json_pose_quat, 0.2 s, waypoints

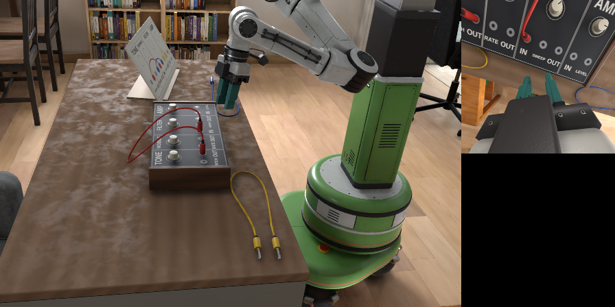R 507 248 123, 18 10 -98, 49 -87 0, 30. Base. Camera 667 1435 655, -13 -85 -50, -99 12 6
{"arm": {"position": [0.507, 0.248, 0.123], "rotation": [0.027, -0.961, -0.254, -0.101], "gripper": 0.030}, "base": [0.000, 0.000, 0.000]}

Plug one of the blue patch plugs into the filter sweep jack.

{"arm": {"position": [0.492, 0.128, 0.119], "rotation": [-0.021, -0.921, -0.387, 0.037]}, "base": [0.000, 0.000, -0.001]}
